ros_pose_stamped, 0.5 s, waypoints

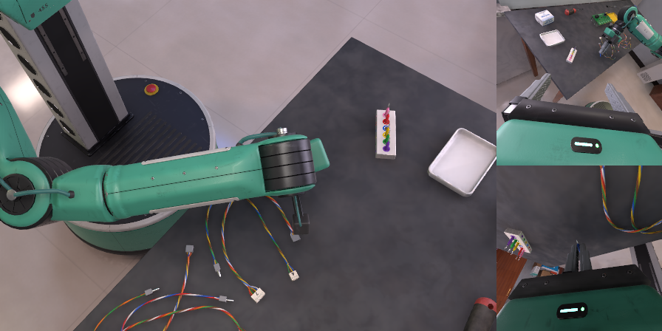R 662 0 50, -26 43 -86, -57 -79 -23, 5. L 569 390 271, 43 -66 -62, -71 -67 23, 110. Camera 934 -374 853, -36 35 -87, 77 64 -6
right_pose: {position: {x: 0.6618, y: 0.0003, z: 0.0503}, orientation: {x: -0.927, y: 0.269, z: 0.191, w: 0.179}}
right_gripper: {position: 0.0046}
left_pose: {position: {x: 0.5690, y: 0.3903, z: 0.2709}, orientation: {x: 0.844, y: -0.310, z: 0.349, w: 0.264}}
left_gripper: {position: 0.1100}

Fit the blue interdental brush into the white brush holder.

right_pose: {position: {x: 0.6663, y: 0.0543, z: 0.0796}, orientation: {x: -0.961, y: 0.071, z: -0.037, w: 0.264}}
right_gripper: {position: 0.0000}
left_pose: {position: {x: 0.5691, y: 0.3906, z: 0.2706}, orientation: {x: 0.844, y: -0.310, z: 0.349, w: 0.263}}
